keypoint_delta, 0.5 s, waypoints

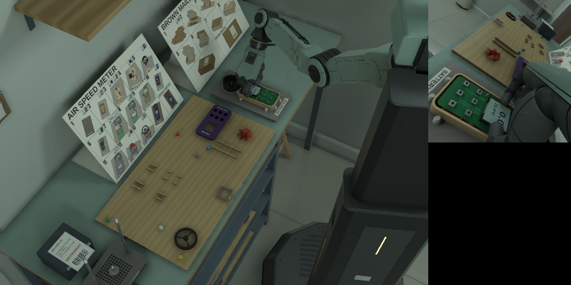R 121 1468 1303, 2 100 -1, -53 0 -85, 20, tips 23 29 129, 23 83 130, 8 54 76, -14 51 68. Base. Camera 2288, -1 81 59, 100 1 0

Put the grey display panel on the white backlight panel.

R500500500502500504497500497t500499500i500501500m500499501r500499500 B500500500
